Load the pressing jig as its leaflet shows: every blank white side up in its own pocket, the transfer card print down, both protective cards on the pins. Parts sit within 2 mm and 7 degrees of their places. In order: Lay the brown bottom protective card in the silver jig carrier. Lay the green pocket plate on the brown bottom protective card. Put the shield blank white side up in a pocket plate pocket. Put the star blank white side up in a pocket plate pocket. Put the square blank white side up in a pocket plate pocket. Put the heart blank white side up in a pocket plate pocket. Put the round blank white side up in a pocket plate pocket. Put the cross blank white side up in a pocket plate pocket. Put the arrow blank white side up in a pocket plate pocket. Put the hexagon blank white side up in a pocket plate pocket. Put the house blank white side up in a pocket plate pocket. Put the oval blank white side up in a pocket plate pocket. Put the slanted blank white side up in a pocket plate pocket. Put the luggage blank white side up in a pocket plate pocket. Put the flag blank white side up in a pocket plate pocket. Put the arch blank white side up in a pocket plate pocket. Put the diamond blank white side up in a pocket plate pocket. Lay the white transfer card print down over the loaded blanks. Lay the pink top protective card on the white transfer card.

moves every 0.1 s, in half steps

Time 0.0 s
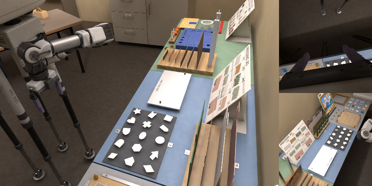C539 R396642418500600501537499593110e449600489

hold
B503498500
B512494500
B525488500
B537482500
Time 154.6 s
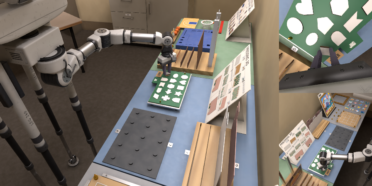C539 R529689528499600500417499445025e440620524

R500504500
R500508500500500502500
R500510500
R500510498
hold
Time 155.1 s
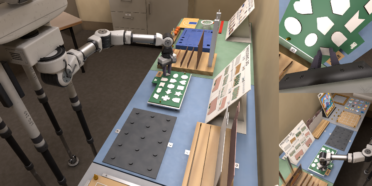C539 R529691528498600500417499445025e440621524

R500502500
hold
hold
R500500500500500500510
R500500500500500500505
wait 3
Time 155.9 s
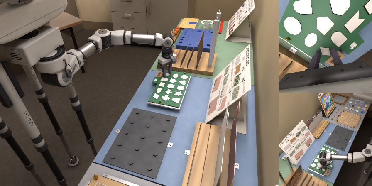C539 R529691528499600500417499445030e440621524

hold
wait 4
R500486500
R503468494
R506446472500506498500
R511432443500512498500
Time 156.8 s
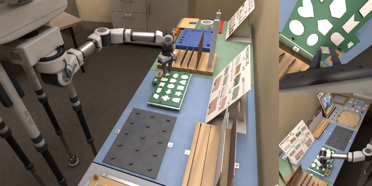C539 R529685526499600500416499446030e440618524

R519430415498518498500
R524438392498522496500
R526442382498524496500
R526440382498526496503
R525440380498526496500e538478473
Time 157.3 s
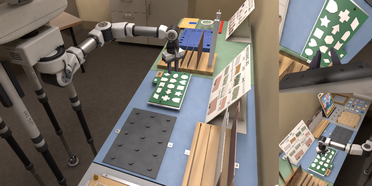C539 R536668499502600499407502464030e446609519

R521442379500526496500
R519446379500526496500
R515448377500526496500
R509450376500528496500
R505452376500528498500
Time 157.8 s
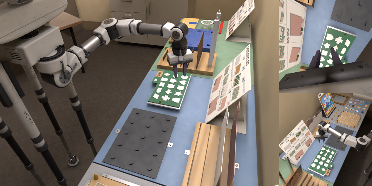C539 R540654467506600499401506487033e457603510

R501454374500528498500
R497458371500530498500
R491462373500530498500
R487464372500530498500
R485466370502532498500
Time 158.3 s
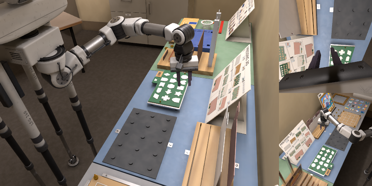C539 R539643434507600498401507514033e469597496

R487470372502530500500
R504480384502526502500
R525490400502520504500
R545502424503514506500
R557510445503508508500
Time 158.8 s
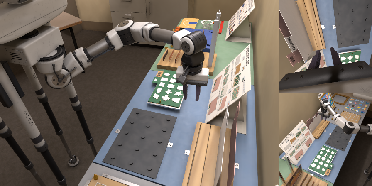C539 R542639405504600499406504535033e481595472

R553512466503504506500
R538510483502500504500
R521506494
R506502499500500500500
hold
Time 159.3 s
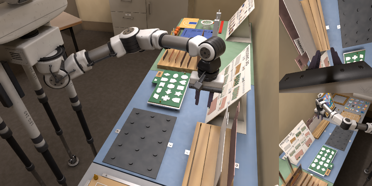C539 R551640400500600501407499536033e485597460

R500500502
hold
hold
B504499500
B515496500
B531492500
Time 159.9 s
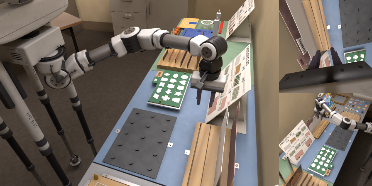C539 R553640399500600500407500536033e487597459

B543488500
B547487501
B541489501
B527493500
hold
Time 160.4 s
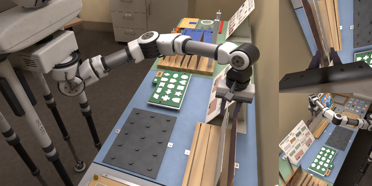C539 R571641386500600501407499536033e504597446

hold
hold
hold
hold
hold
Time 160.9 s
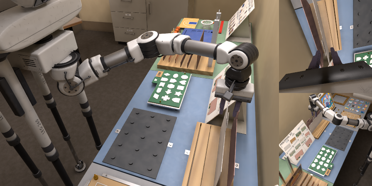C539 R570641387500600501407500536033e504597446

hold
R500510500
R502524498
R502536498
R502540498
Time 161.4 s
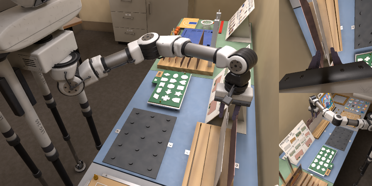C539 R570646386500600500407500536033e505599447

R500538498
R500530500
R500514500
R500504500
hold
R500500498500500500467
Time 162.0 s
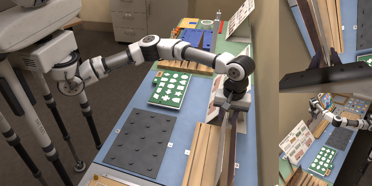C539 R570651386500600500407500536033e505602448

hold
R500500500
hold
hold
hold
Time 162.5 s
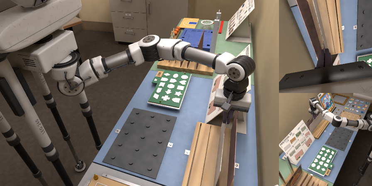C539 R570651386500600501407500536001e505602448

hold
hold
Re502514502
Re506536503
Re510554499
Re508560497
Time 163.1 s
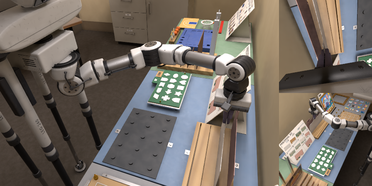C539 R570651386500600501407500536001e506608448

Re507560493
R500502500e507558487
R500502500e508558481
R500494500e503534486
R500486502e503498494
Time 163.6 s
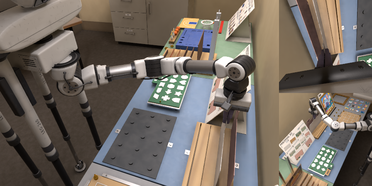C539 R570650386500600501407500536001e508622444

R500468500
R498454500
R486448503500492498500
R467448509498480496500
R446454517497468494500
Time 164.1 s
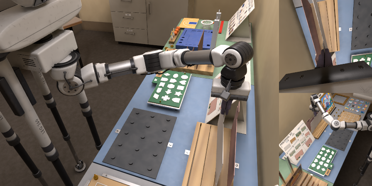C539 R565638387502600500404502527001e508616446

R430464524495460494500
R423476529493456493500e479510574
R425482536493454491500e475508576
R428484542493452491500e471508574
R430484548491454493500
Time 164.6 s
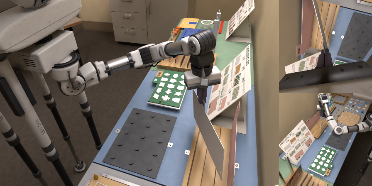C539 R546632396512599497402511487001e502618465

R433484556489454493500
R436484565489454491500
R444486569487456491500
R450488572485456491500
R456490572483456490500
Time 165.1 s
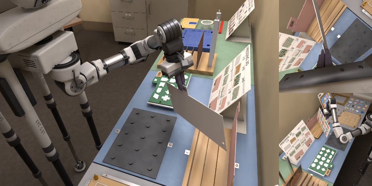C539 R531629413524597492416516448001e490623484

R460492573483458490500
R466494571481458490500
R470496570481458490500
R474500566479458490500
R479504562477458490500
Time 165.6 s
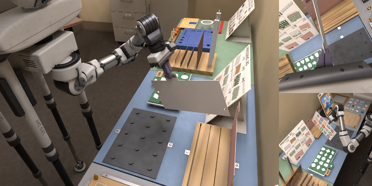C539 R523628431537592486444510418001e474632500

R481506561475460490500
R483506561473460490500
R485508559473462490500
R487510557471462489500e435570512
R487512557469464489500e436578502
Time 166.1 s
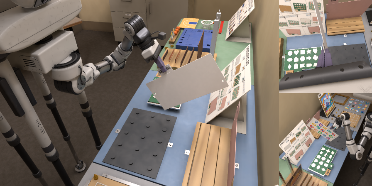C539 R519630446553583479477490403001e456648507

R487514557469466487500
R489516557469468487500
R489516555465468487500
R489520555463470487500
R489522557463472487500
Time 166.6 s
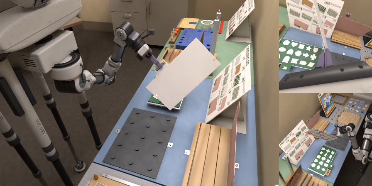C539 R516634461569568473502461408001e439670503

R489526555463474487500
R489528555461474489500
R489534553459476488500e446578431
R489538553459478488500e450574423
R488544551459480488500e461572412
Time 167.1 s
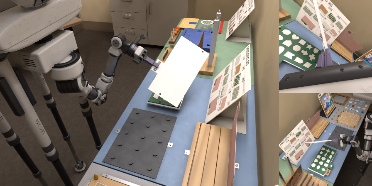C539 R513643476582548468514430430001e425692486

R488550549459482490500
R488556547459484492500
R486560545459486492500
R486566543459486492500
R486572543458488494500
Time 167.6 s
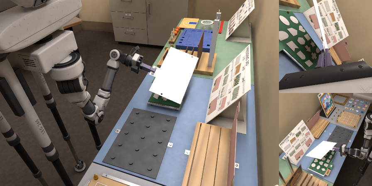C539 R509658488589528465515408464001e420707461

R487576539460490495500
R487580537462492495500
R489578529468494497500
R492570521476496498500
R495552512486498499500
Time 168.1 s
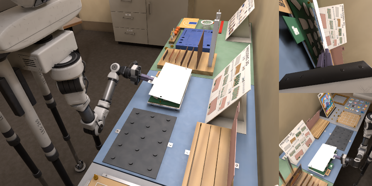C539 R507678495592514464513401493001e421711444

R497536506494500499500
R500518502498500500500
R500506500
hold
hold
R498504500
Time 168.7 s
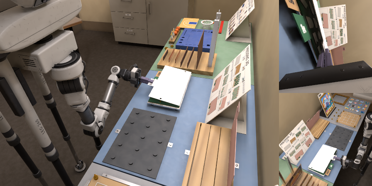C539 R506681496592514464513401494001e422712441

R496508502
R498510502
R500510502
R500506500
hold
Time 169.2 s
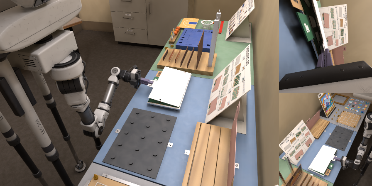C539 R506683496592514464513401494001e422712441

hold
hold
R500500500500500502521
hold
R500500500500500500500
hold
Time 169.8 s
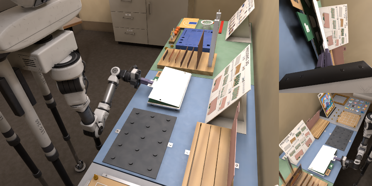C539 R506683496592515464513401494002e422712441

hold
hold
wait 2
R500500500500500500522
R502500500
hold
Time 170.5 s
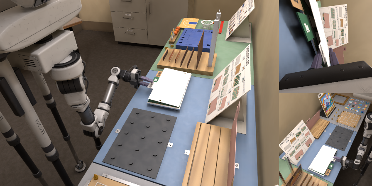C539 R506683496592514464513401494031e422712441

hold
hold
hold
R500500498500500500522
R502500498
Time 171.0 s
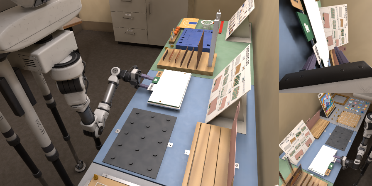C539 R506683496592514464513401494065e422712441

hold
hold
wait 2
R486500505
R471500512
R450490520502500504500
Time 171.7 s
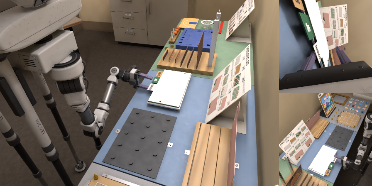C539 R503683497592514464513401494066e421712441

R440474523505500510500
R459438510516502523500
R491408489529506533494e477474602
R517408461550514528500
R531428442563524516488
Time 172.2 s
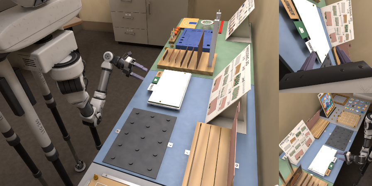C539 R497667496585540466532409472066e417707459

R540444429570534506500
R541452425570538502494
R543456425568542500500
R543458423566546500495
R545460424562548501500e534426599
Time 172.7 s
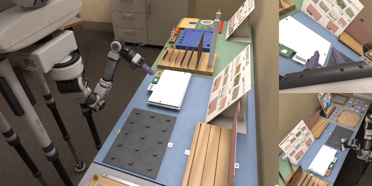C539 R507654477572563472513447416043e423696480

R547462424560550503496e530400613
R549464424558552503500e536376616
R551468426554554505497e562374592
R555472424550556506500
R559472421548558506500
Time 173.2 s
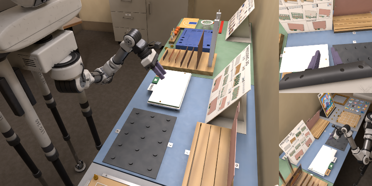C539 R520646457556580478470495405036e438666505

R561474419546560506500e598358531
R563476419543562508497e588338522
R567480422541562510500e597360494
R571484418537564509500e603382467
R576488416533564511500e603392447
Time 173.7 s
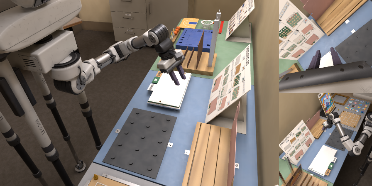C539 R538641436538591485423523441033e465630506

R577488418531564513500
R577490418529566513500
R579492419525566514500
R582492417523566516500e586434389
R583494419521564516500e577436378
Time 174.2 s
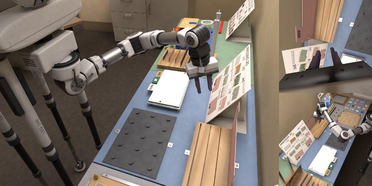C539 R558638415518598493402518501033e491610482

R585498427515554515500
R584506437511542515500
R583512449509528513500
R580516459507516511500
R563516471503506508500
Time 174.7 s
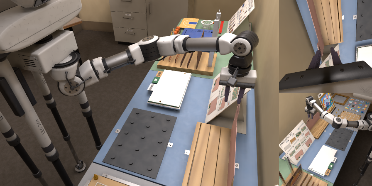C539 R580638399503600500407503536033e506603447

R546516484501502506500
R524512496
R510506501
hold
hold
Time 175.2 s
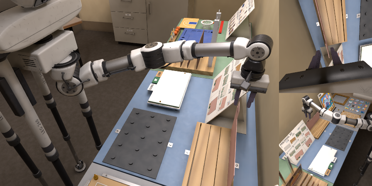C539 R586640397500600500407500537033e507603435

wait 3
R500502502
hold
R500502500
hold
hold
R500510500
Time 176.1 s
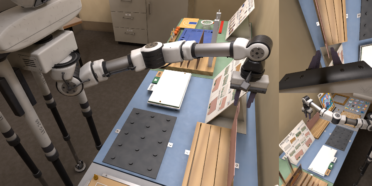C539 R586641397500600500407500537033e507604436

R500522500
R500536500
R500542500
R500538500502498500500
R500528500
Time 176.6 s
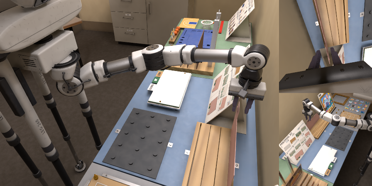C539 R586649397500600501407500536033e508608438

R500516500500500500500
hold
hold
R500498500500500500467
hold
hold
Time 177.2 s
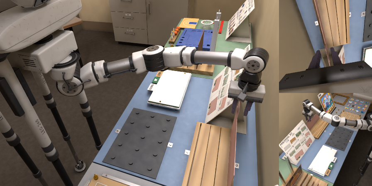C539 R586651397500600501407500536033e508609439

hold
hold
hold
hold
hold
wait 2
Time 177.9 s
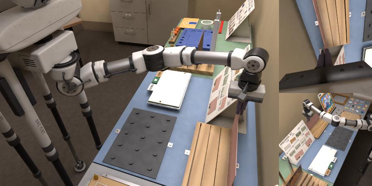C539 R586651397500600501407500536001e508609439

Re502508498
Re502520498
Re505526494
Re505526492
Re503528492
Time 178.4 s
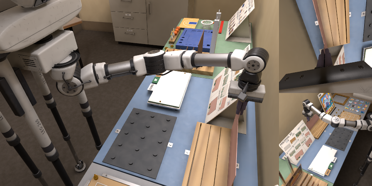C539 R586651397500600501407500536001e509614438

R500492500
R500482500
R500466500
R496452502
R479446508498490498500
